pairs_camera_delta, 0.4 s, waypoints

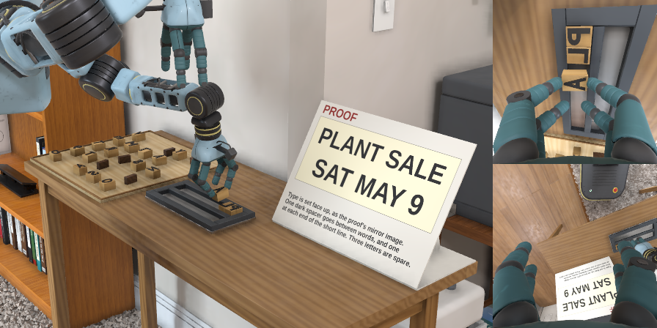R -111 -164 1361, 0 94 34, -30 -33 90, 112, tips 19 -66 131, 19 66 131, -19 66 131, -19 -66 131. L -75 51 1828, 8 87 48, -77 36 -53, 30, tips 18 23 131, 19 -24 131, -19 -16 129, -19 17 130. Base. Camera 736, 0 -94 -34

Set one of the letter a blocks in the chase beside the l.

R: position x=+0 y=+0 z=+0 rotation rx=+0.0 ry=+0.0 rz=+0.0 thumb thumb_x=+0 thumb_y=+0 thumb_z=+0 index index_x=+0 index_y=+0 index_z=+0 middle middle_x=+0 middle_y=+0 middle_z=+0 ring ring_x=+0 ring_y=+0 ring_z=+0 | L: position x=+0 y=+19 z=+2 rotation rx=+0.5 ry=-0.2 rz=-1.0 grip=-15 thumb thumb_x=+0 thumb_y=-5 thumb_z=-1 index index_x=+0 index_y=+8 index_z=-2 middle middle_x=+0 middle_y=-1 middle_z=+0 ring ring_x=+0 ring_y=+0 ring_z=+0
